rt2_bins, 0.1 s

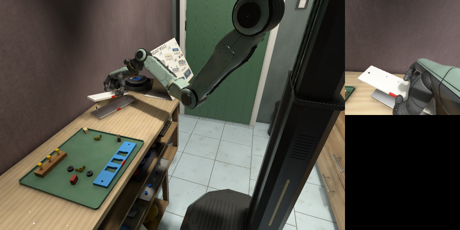R 735 -89 92, 11 53 -84, 98 -20 -1, 30, tips 22 22 133, 21 89 134, 8 54 76, -13 51 68. Base. Camera 65 713 585, 32 -78 -54, -93 -37 -2

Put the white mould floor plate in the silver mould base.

0 129 123 124 128 128 123 223 128 128 128 128 128 128 128 128 128 128 128 128 128 128 128
